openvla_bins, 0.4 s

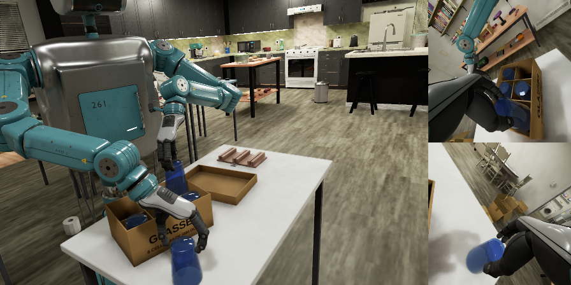R -69 214 621, 8 94 33, 97 0 -24, 60, tips 15 9 125, 22 85 126, 4 85 126. L -124 58 841, 12 93 34, 13 -36 92, 44, tips 15 -16 124, 22 -75 125, 4 -77 125. Base. Camera 498, -8 -94 -33

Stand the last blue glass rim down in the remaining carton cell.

128 128 128 128 128 128 161 128 128 128 128 128 128 128 128 128 131 164 139 128 128 128 79 128 128 128 128 128 128 128 128 128 128 128 128
